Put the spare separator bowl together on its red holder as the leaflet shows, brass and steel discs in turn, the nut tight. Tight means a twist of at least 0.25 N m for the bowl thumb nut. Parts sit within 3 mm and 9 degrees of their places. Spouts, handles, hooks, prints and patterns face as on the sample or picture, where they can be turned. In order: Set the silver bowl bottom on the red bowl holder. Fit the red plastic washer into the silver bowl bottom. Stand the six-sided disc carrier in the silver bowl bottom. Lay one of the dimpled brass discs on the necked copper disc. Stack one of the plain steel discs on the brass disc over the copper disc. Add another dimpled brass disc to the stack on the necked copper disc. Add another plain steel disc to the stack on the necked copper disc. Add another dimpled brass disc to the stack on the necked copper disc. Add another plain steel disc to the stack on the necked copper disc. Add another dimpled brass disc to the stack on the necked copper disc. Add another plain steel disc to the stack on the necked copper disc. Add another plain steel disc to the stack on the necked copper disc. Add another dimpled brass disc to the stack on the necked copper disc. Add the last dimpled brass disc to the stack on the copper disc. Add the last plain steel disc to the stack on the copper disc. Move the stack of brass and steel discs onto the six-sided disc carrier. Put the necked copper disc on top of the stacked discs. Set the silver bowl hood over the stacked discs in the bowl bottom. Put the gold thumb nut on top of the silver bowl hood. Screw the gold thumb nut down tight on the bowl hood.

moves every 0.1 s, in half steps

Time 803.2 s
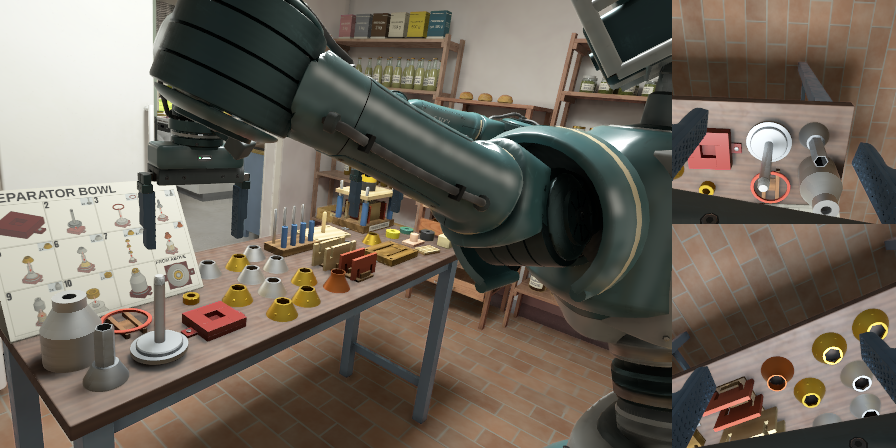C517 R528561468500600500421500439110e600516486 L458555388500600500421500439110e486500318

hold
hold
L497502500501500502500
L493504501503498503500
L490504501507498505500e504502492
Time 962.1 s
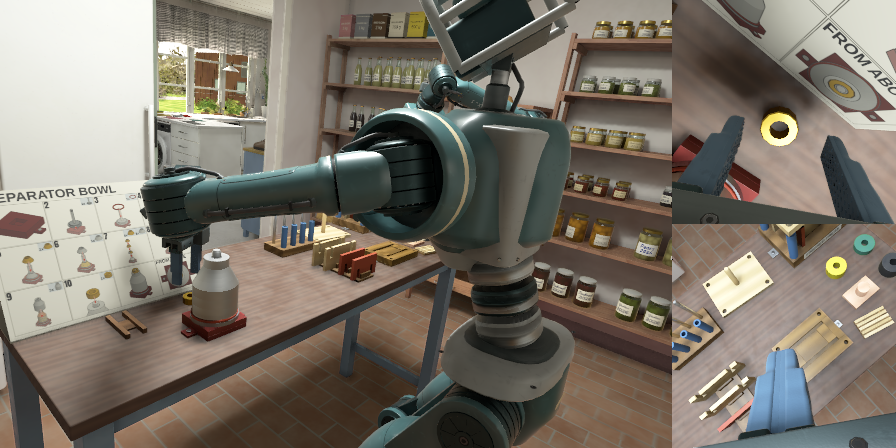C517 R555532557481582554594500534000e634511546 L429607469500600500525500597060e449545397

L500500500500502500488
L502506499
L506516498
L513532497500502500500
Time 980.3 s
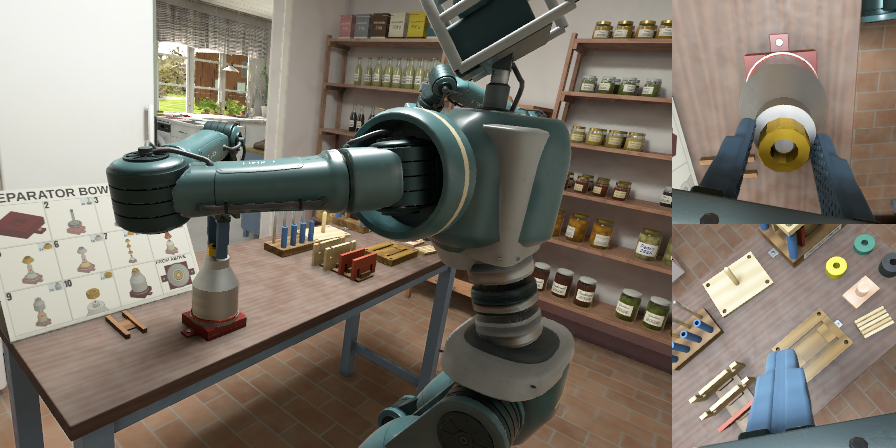C517 R555532557481582554594500534000e634511546 L451582446500600499562499421043e450535372

L500500500501378502500
L500500500500378500500
L500500500498378501500
L500500500500376503500
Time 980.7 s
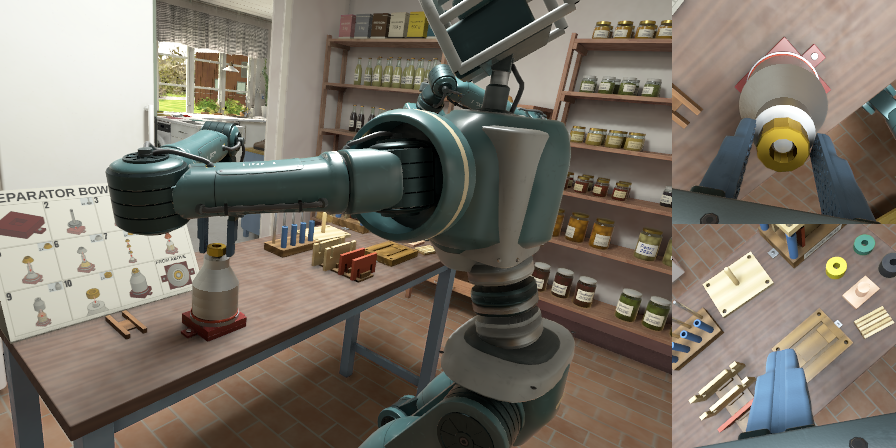C517 R555532557481582554594500534000e634511546 L451582446501600499600499499043e450536372

L500500500500378503500e500498500
L500500500500378503500
L500500500500378503500
L500500500500378500500
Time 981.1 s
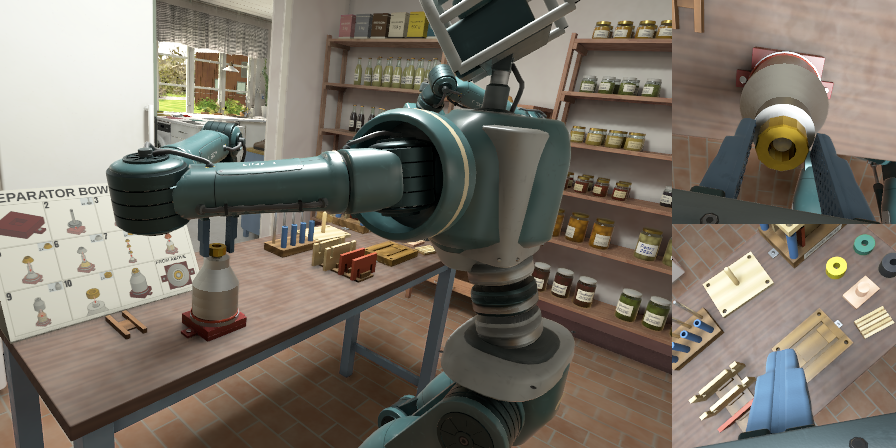C517 R555532557481582554594500534000e634511546 L451582446500600499564501577043e450536372

L500500500500378500500
L500500500500378503500e500498500
L500500500500378503500
L500500500501376502500
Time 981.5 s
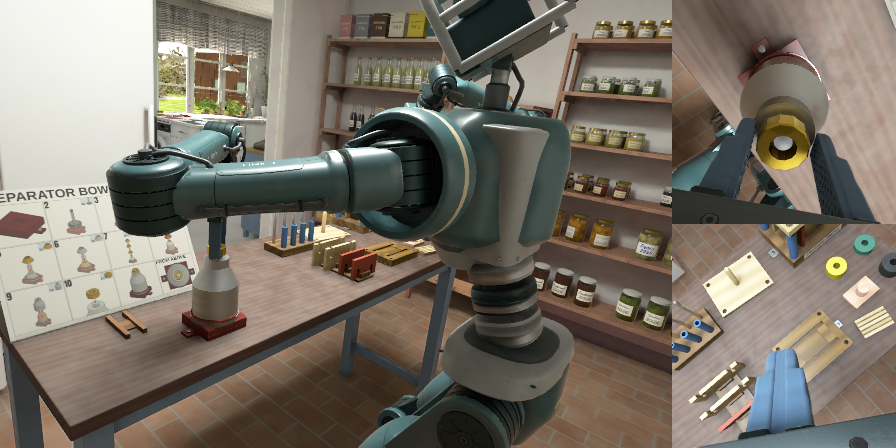C517 R555532557481582554594500534000e634511546 L451582446500600499481501598043e450536372

L500500500500378500500
L500500500498378501500
L500500500498386501486e498498501
L500500500500428500500
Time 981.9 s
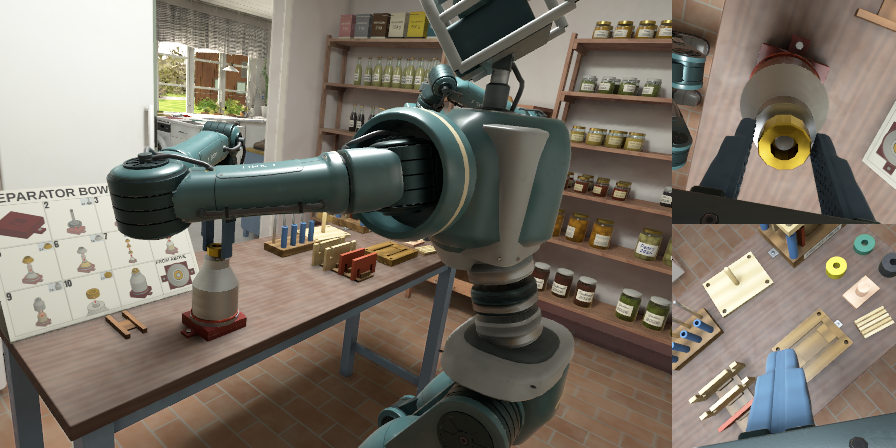C517 R555533557481582554594500534000e634511546 L451582446500600499413501550042e450537372

L500500500500470500500
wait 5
L503500500
hold
hold
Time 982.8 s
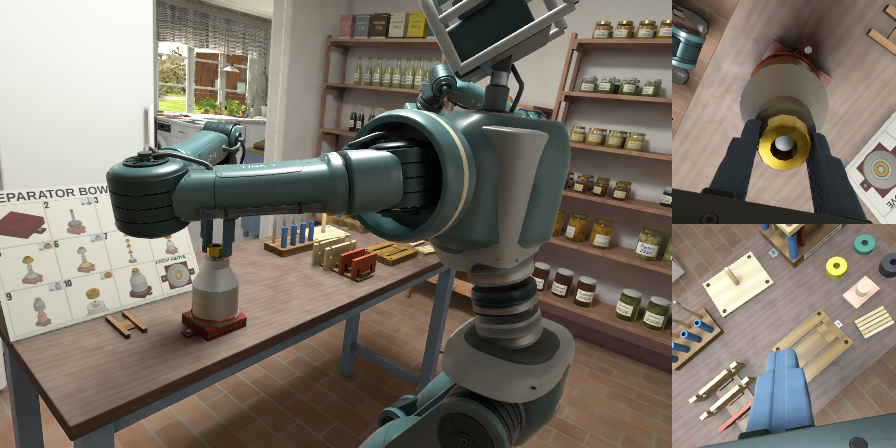C517 R555532557481582554594500534000e634511546 L451582446501600499407501538036e450537372

L503500500500546500500
L503500500500592500500
L503500500500614497500
L503500500500616497500
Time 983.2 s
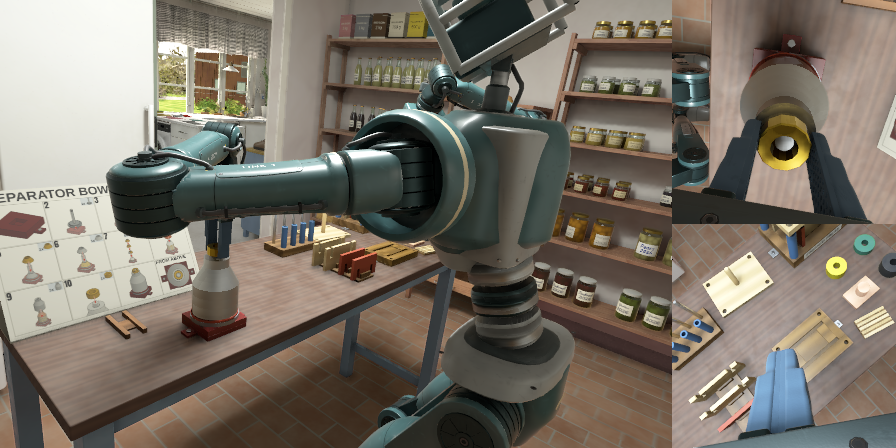C517 R555532557481582554594500534000e634511546 L451582446500600499438501579036e450537372

L501500502500616497500
L501500502500614497500
L501500502500614497500e500494503
L501500502499616498500
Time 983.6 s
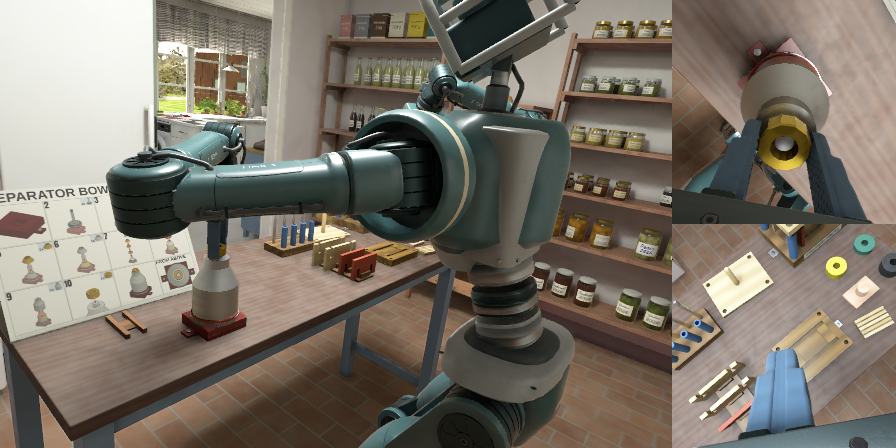C517 R555532557481582554594500534000e634511546 L451582446500600500515500599036e450536372

L501500502499616498500
L503500503500616497500
L501500504500616497500
L501500504500616497500
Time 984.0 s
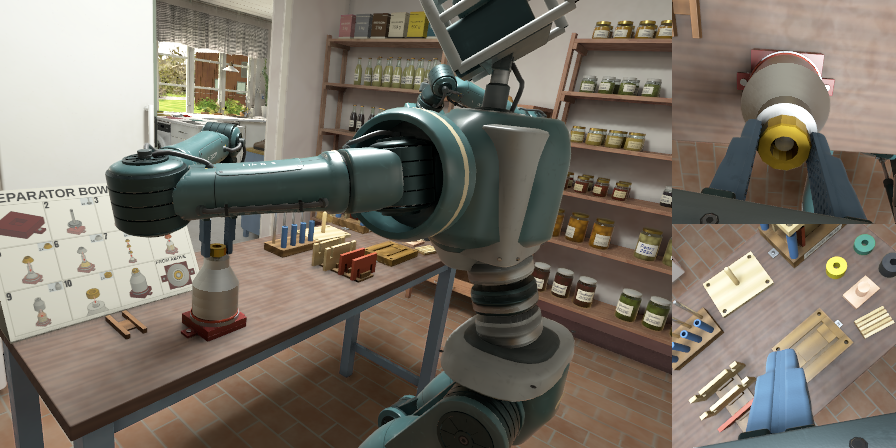C517 R555532557481582554594500534000e634511546 L451582446500600499583501556036e450536372

L501500504500614497500
L503500503500610497500e498492501
L504500505500584497500
L504500505500558497500
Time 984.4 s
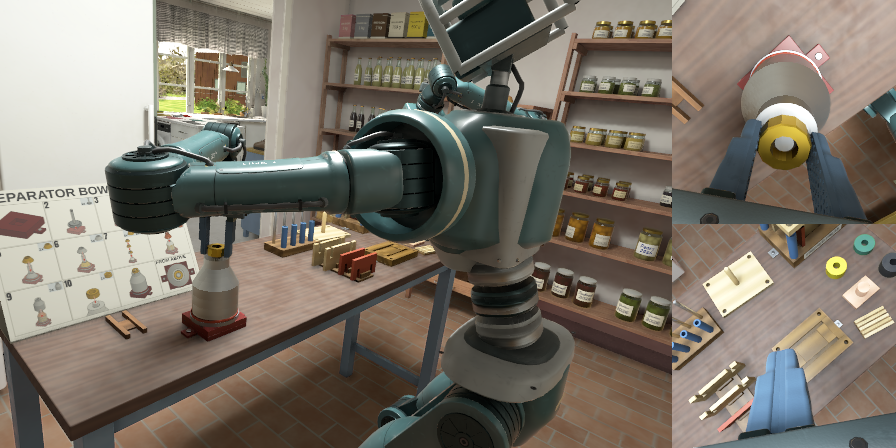C517 R555532557481582554594500534000e634511546 L451582446499600499599501485036e450535372

L504500505500542497500
L504500505499540496500
L504500505499538496500
L504500505499544496500
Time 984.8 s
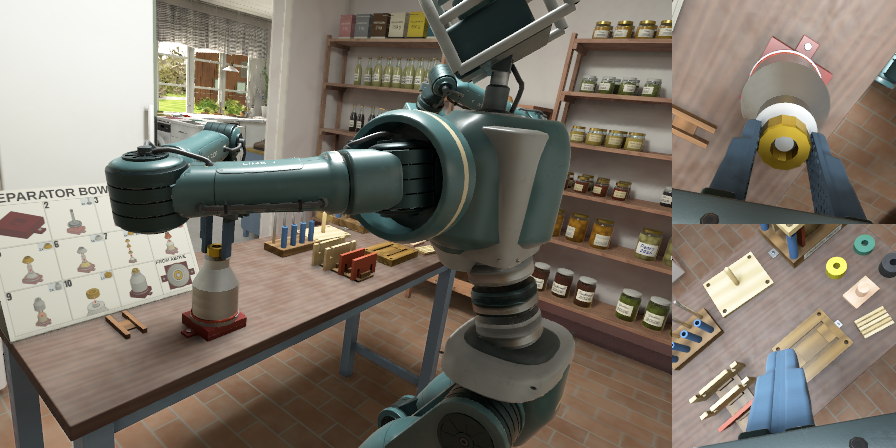C517 R555532557481582554594500534000e634511546 L450582446499600499591500458036e450535372

L504500505499570496500
L504500505499596496500
L505500503499610496500
L505500503499616496500
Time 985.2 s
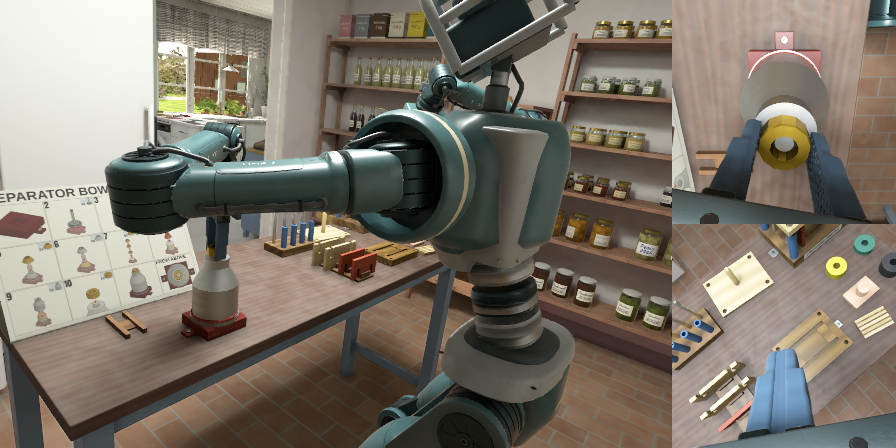C517 R555532557481582554594500534000e634511546 L450582446499600500550500413035e450535372

L505500503499616496500
L505500503497614497500e498494504
L505500503497614497500
L504500502497614497500
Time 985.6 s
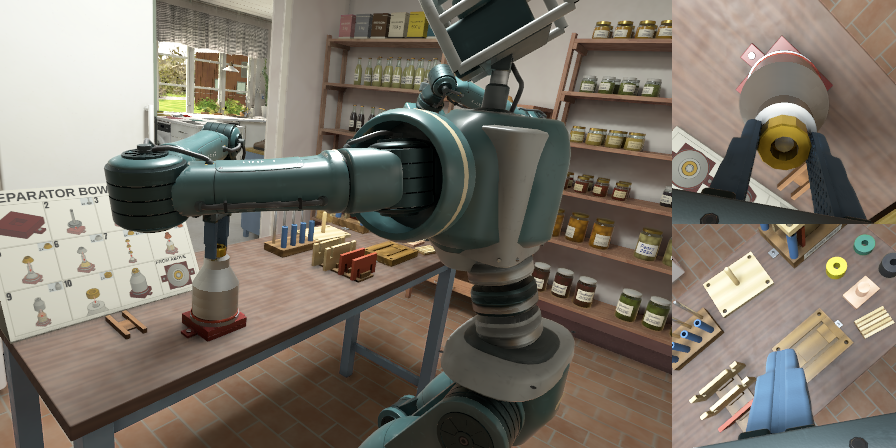C517 R555532557481582554594500534000e634511546 L450582446499600500470500405035e450535371

L506500500497616497500
L506500500497616497500
L506500500497616497500
L506500500497608497500
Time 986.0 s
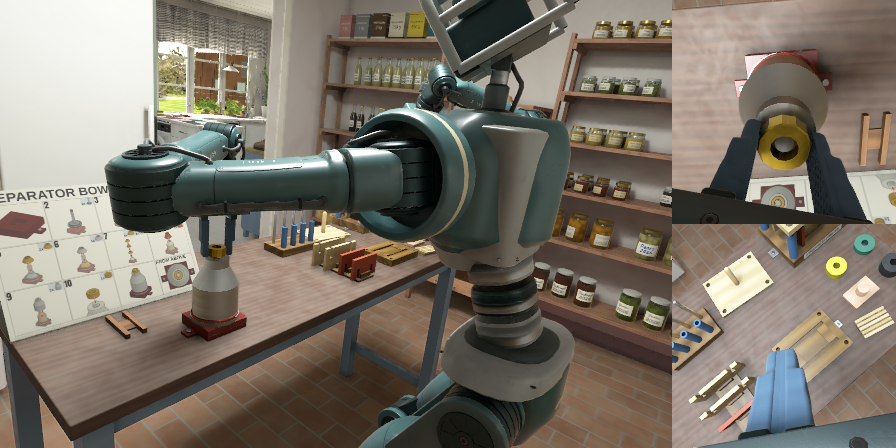C517 R555532557481582554594500534000e634511546 L450582446500600500410500457035e450535372

L504500502499570498500
L503500500499528498500
hold
hold
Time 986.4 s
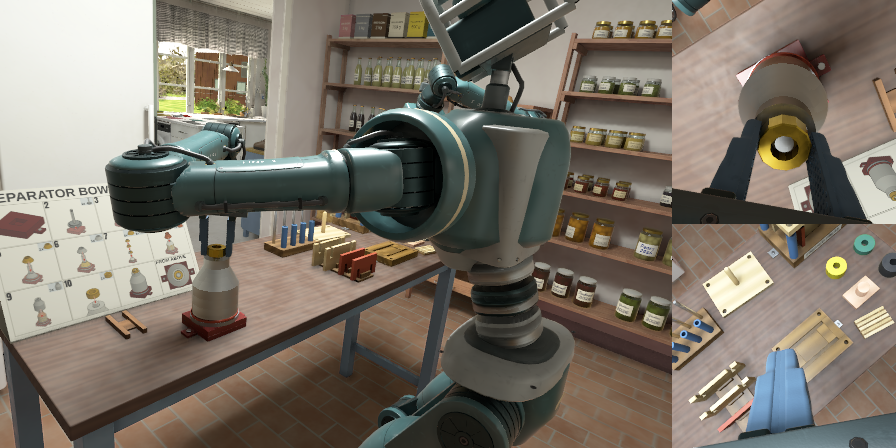C517 R555532557481582554594500534000e634511546 L451582446500600500401500487035e450535372

L503500500499500498510
L503500500499500498508
L503500500
hold
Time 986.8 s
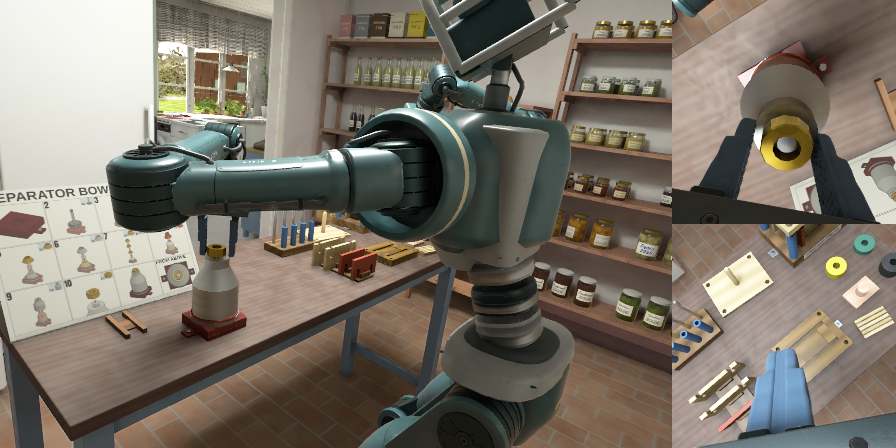C517 R555532557481582554594500534000e634511546 L451582446500600499401500487043e450535372

L500500500500490500500
L500500500500450500500e500496500
L500500500500406500500
L500500500500382503500
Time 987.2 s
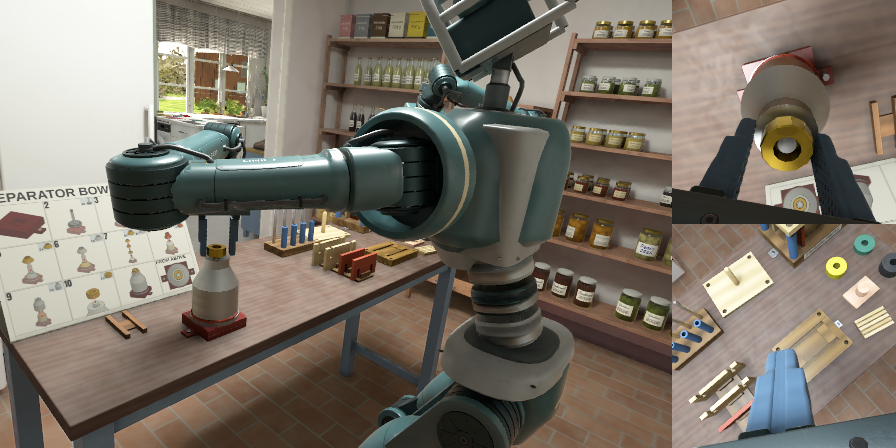C517 R555532557481582554594500534000e634511546 L451582446501600499411500454043e450534372

L500500500500380503500
L500500500501378502500
L500500500501376502500e500498500
L500500500498378501500
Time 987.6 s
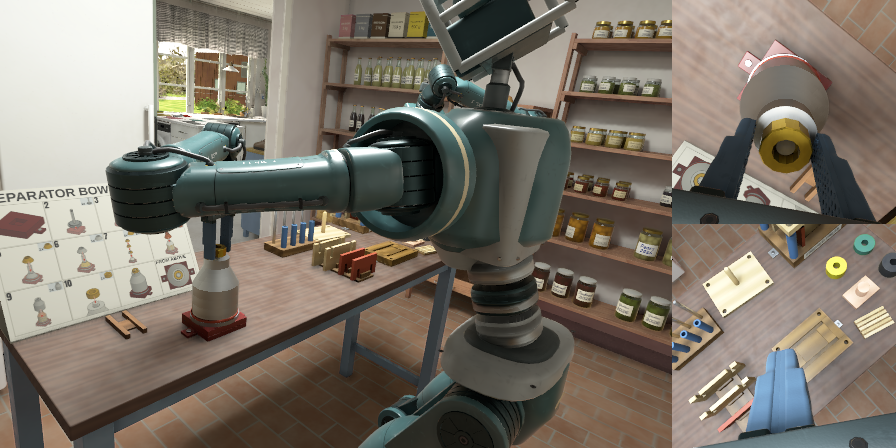C517 R555532557481582554594500534000e634511546 L451582446500600499479500402043e450535372

L500498500498378501500
L500500500501376502500
L500500500501376502500
L500500500501378502500e500496500
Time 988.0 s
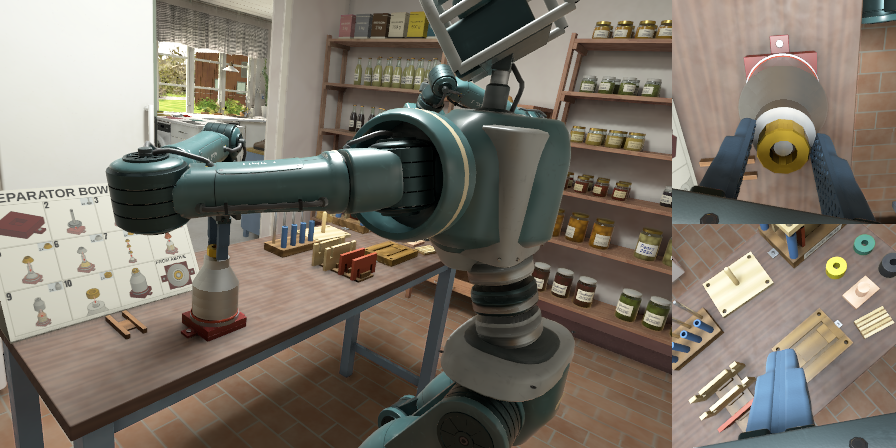C517 R555532557481582554594500534000e634511546 L451582446500600500562499422043e450536372

L500500500498378501500
L500500500498376501500
L500500500500376503500
L500500500500378503500
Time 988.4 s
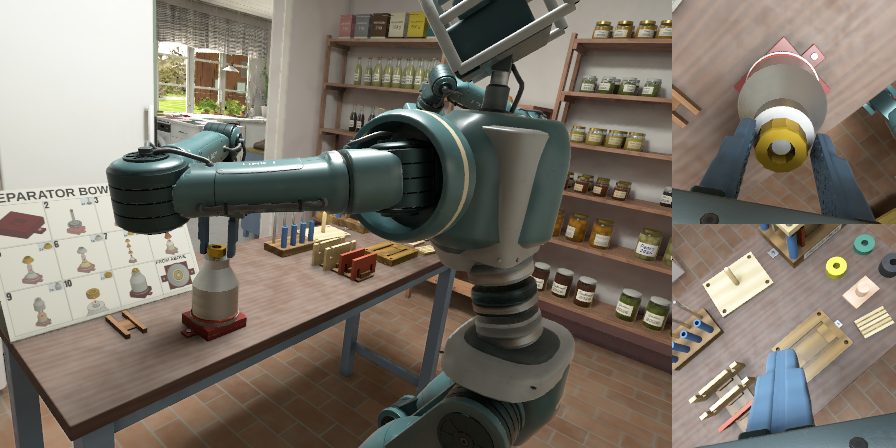C517 R555532557481582554594500534000e634511546 L451582446500600499600500499043e450536372

L500500500501378502500
L500500500501378502500
L500500500500378503500e500498500
L500500500498378501500
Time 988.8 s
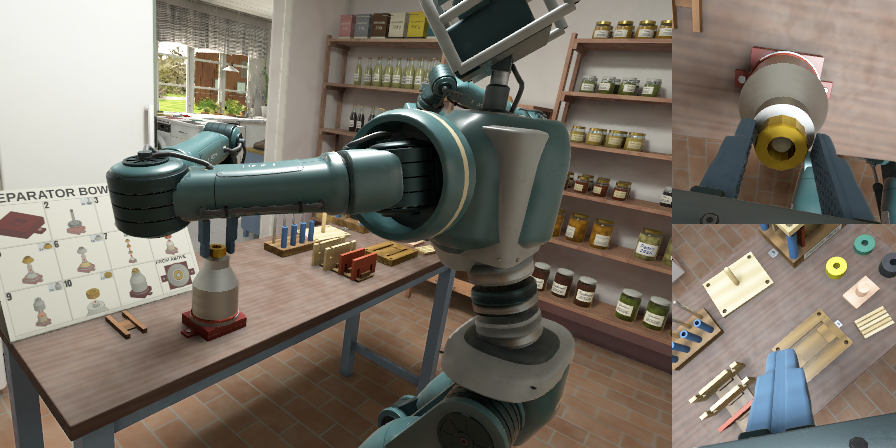C517 R555532557481582554594500534000e634511546 L451582446500600499564501576043e450536372

L500500500500378500500
L500502500501378502500
L500500500500376503500
L500500500498376501500e498496501
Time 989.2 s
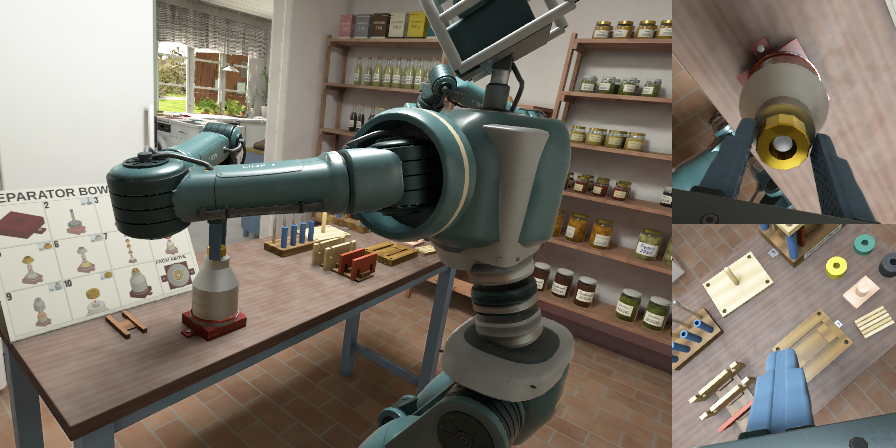C517 R555532557481582554594500534000e634511546 L451582446500600499482501598043e450537372

L500500500500376500500
L500500500501378502500
L500500500500386503486
L500500500498428501500
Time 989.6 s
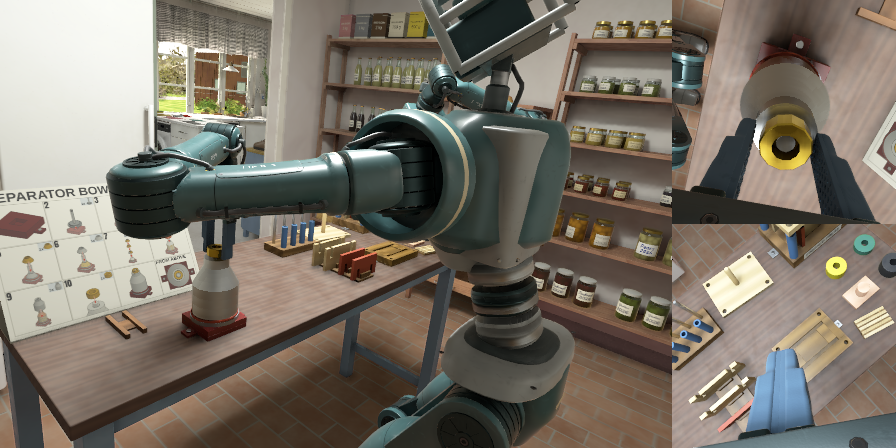C517 R555532557481582554594500534000e634511546 L451582446500600500413500550039e450537372

L500500500500472500500
hold
L502500499499500498500
hold
hold
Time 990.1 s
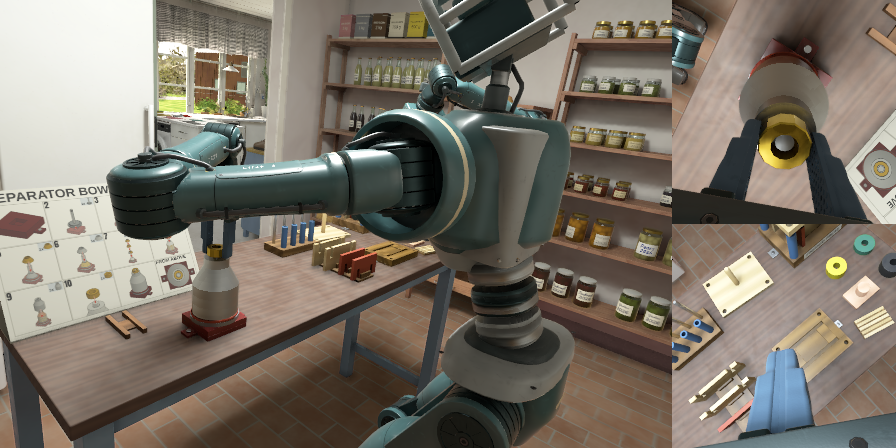C517 R555532557481582554594500534000e634511546 L451582446500600500408500538036e450537372

L502500499499546498500
L502500499499592498500
L502500499500614497500
L502500499499612496500
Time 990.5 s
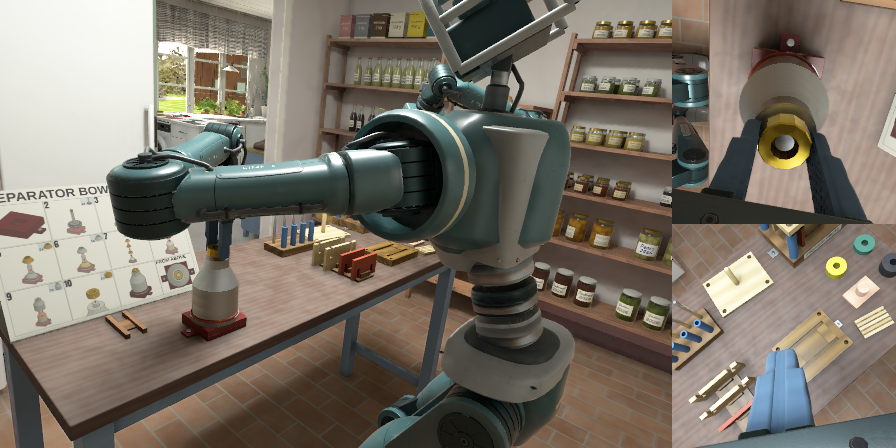C517 R555532557481582554594500534000e634511546 L451582446500600500439500579036e450537372

L500500500497614497500e498494501
L500500500499614498500
L500500500499616498500
L498500501497614497500
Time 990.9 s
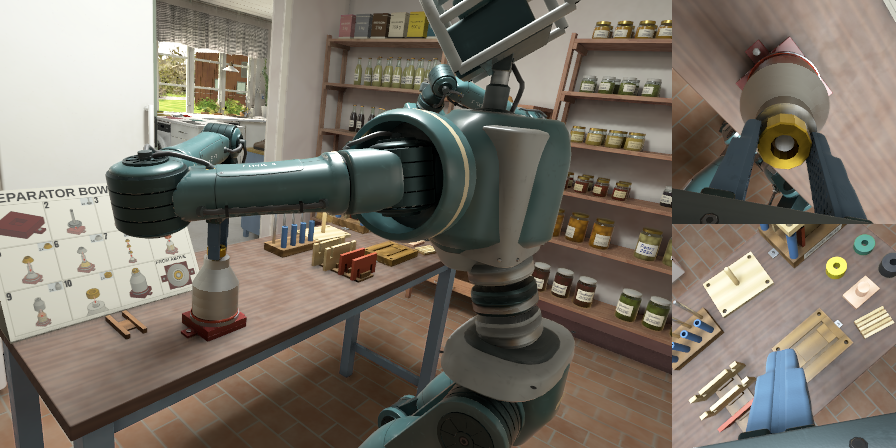C517 R555532557481582554594500534000e634511546 L451582446500600500516500599036e450536371

L500500503497614497500
L500500503499614498500
L501500504500614500500
L501500504500616500500e498492504
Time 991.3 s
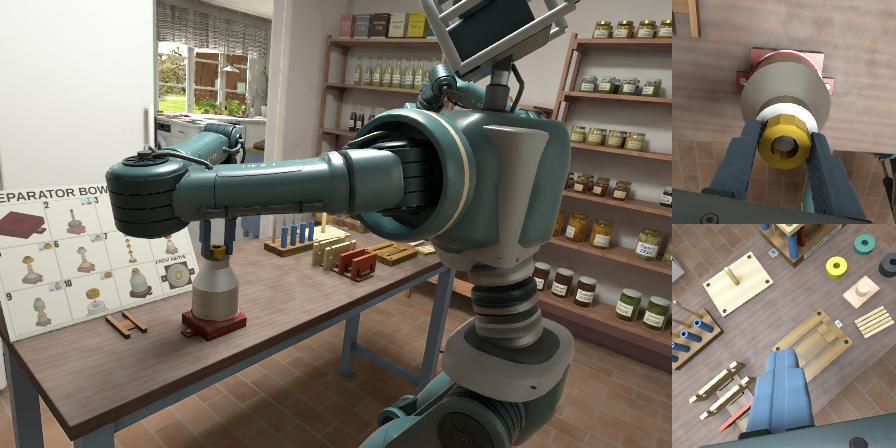C517 R555532557481582554594500534000e634511546 L451582445500600499583500556036e450536372

L501500504500616497500
L502500506500614497500
L502500506500614497500
L502500506500614497500
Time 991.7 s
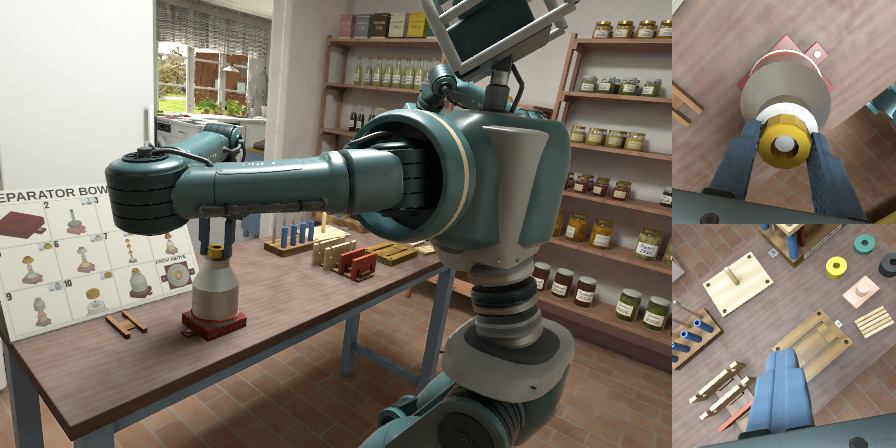C517 R555532557481582554594500534000e634511546 L450582445499600499597501477036e450535372

L505500506499614496500
L505500506499614496500
L507500505499614496500
L507500505499616496500e498494504
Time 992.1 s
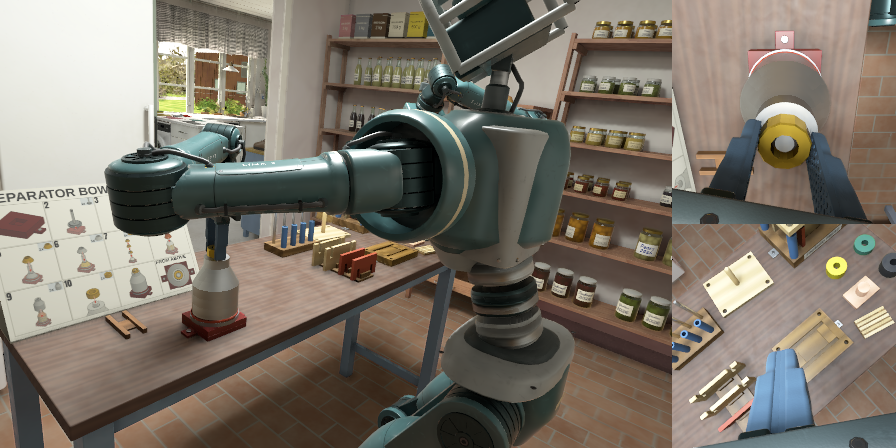C517 R555532557481582554594500534000e634511546 L450582446499600500549501413036e450536371

L507500505498616494500e498494507
L508500504496614495500e498498507
L507500502497614497500e498496507
L507500502497614497500
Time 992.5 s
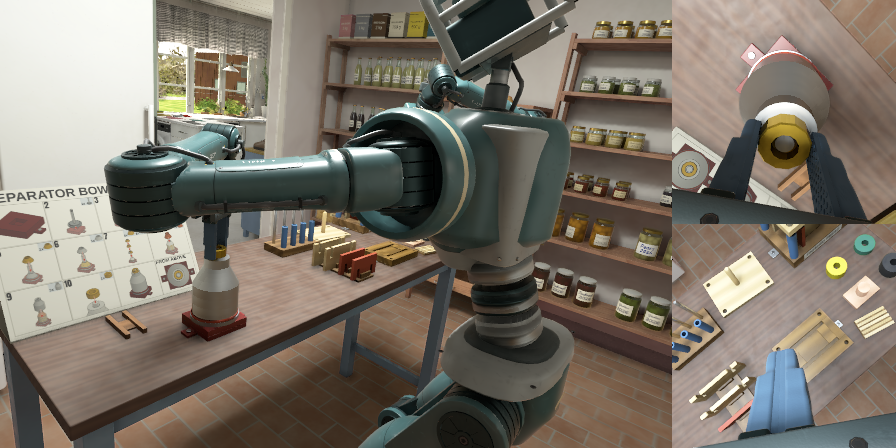C517 R555532557481582554594500534000e634511546 L450583446499600501469500405036e450534371

L507500502497614497500
L506500500497616497500
L507500499496616498500
L506500500496606498500
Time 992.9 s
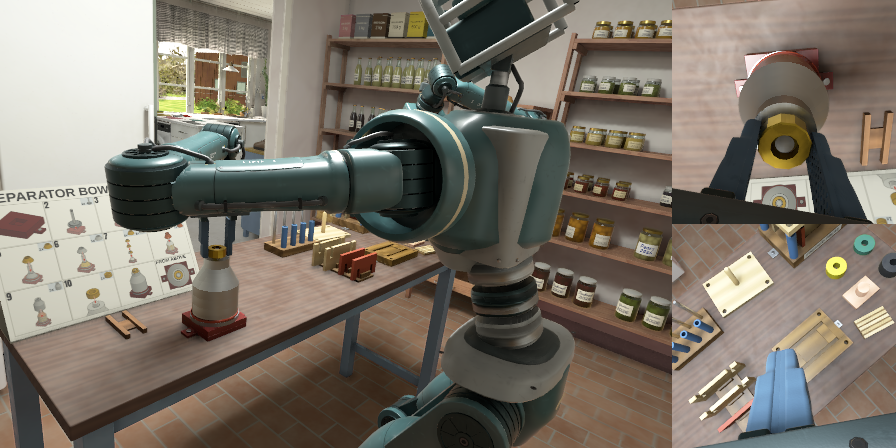C517 R555532558481582554594500534000e634511546 L450583446500600500409500458036e450535372

L504500499499570498500
L504500499499528498500
hold
hold
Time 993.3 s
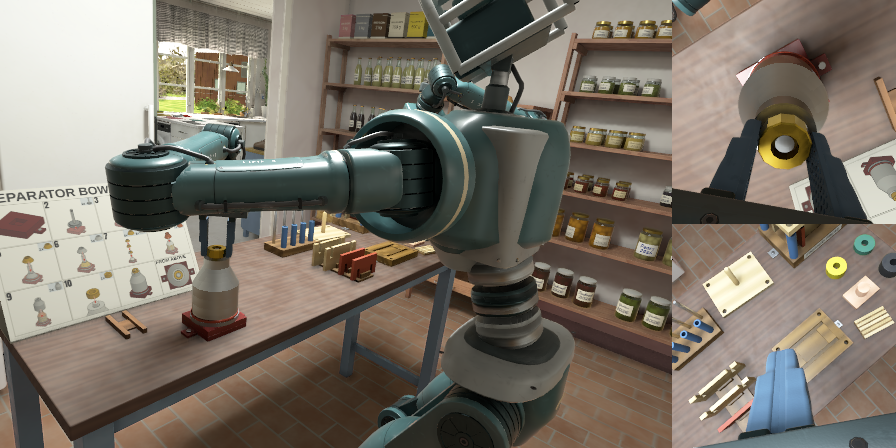C517 R555532557481582554594500534000e634511546 L451583446500600500401500488036e450535372

L500500500500500500500
hold
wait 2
L500500500500500500510
L500500500500500500508
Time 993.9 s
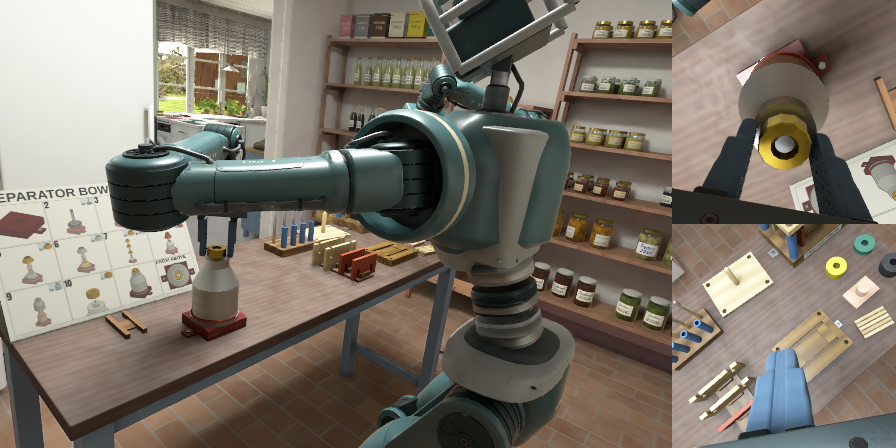C517 R555532557481582554594500534000e634511546 L451583446500600500401500488045e450535372

hold
hold
L500500500500496500500
L502500499499458498500
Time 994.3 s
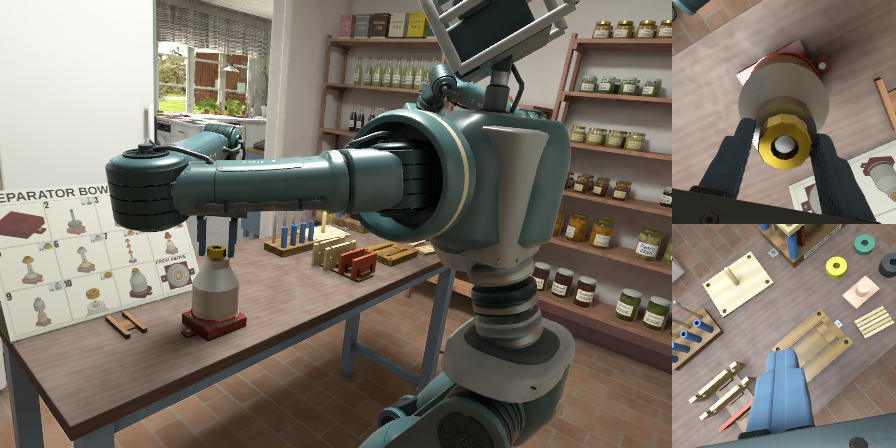C517 R555532557481582554594500534000e634511546 L451583446500600500401500484044e450535372

L504500499500412500500
L503500500498384501500
L502500499498378501500
L500500500498376501500
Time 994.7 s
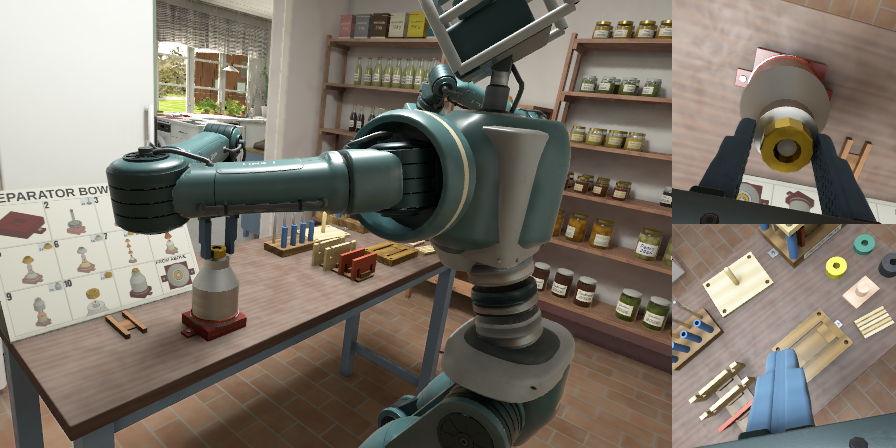C517 R555532557481582554594500534000e634511546 L451583446501600499444499417044e450536372

L500500500500378503500
L500500500501378502500e500494497
L500500500501378502500
L500498500500378503500
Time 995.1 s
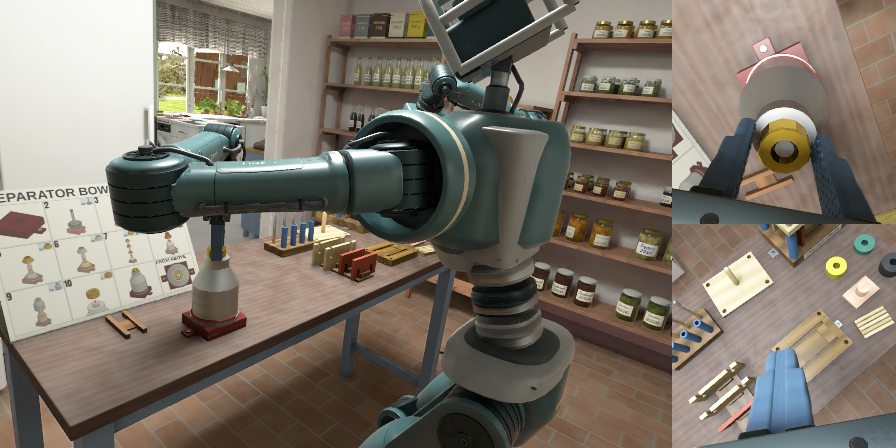C517 R555532557481582554594500534000e634511546 L451583446500600499529499404044e450535372

L500500500500378503500
L500500500501378502500
L500500500501378502500
L500500500500376500500
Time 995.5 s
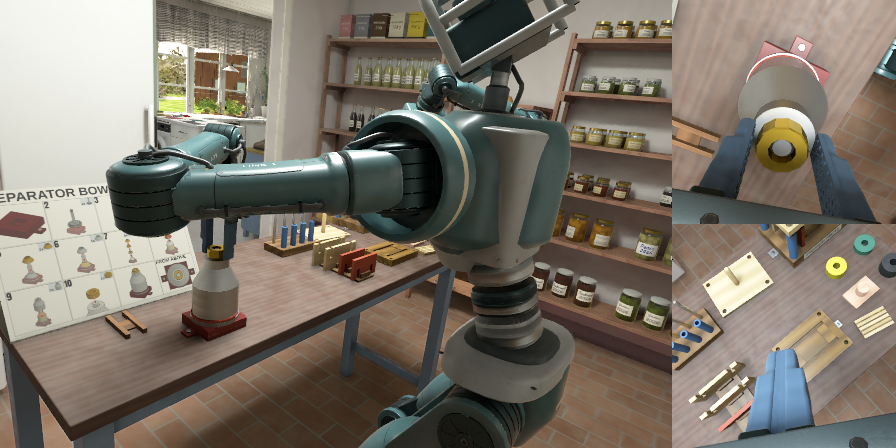C517 R555532557481582554594500534000e634511546 L451582446500600500592500461044e450536372

L500500500498378501500
L500500500498376501500e500500500
L500500500500378503500
L500500500501378502500
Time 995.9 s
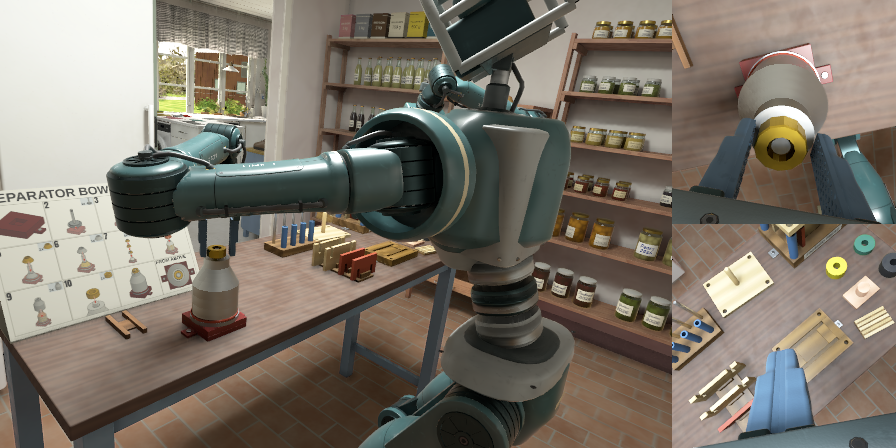C517 R555532557481582554594500534000e634511546 L451583446500600499588500547044e450537372

L500500500501378502500
L500500500500378503500e499496498
L500500500498378501500
L500500500500376500500
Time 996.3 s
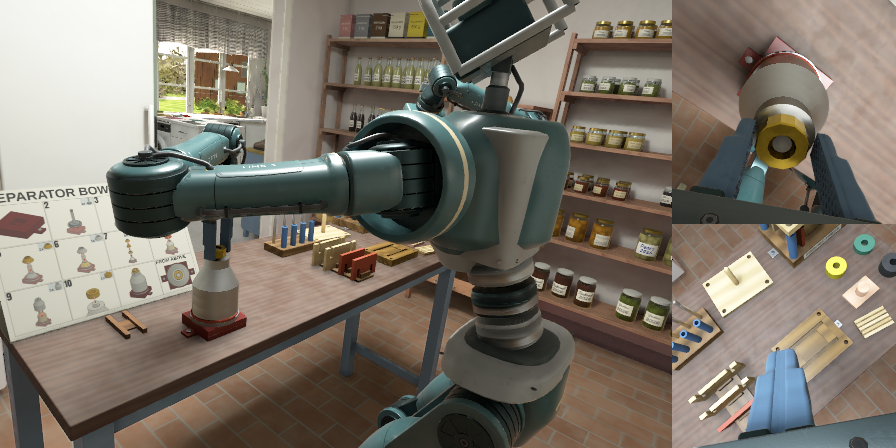C517 R555532557481582554594500534000e634511546 L451582446500600499519501598044e450537372

L500500500500376500500
L500500500500376503500
L500500500500378503500
L500500500498380501500
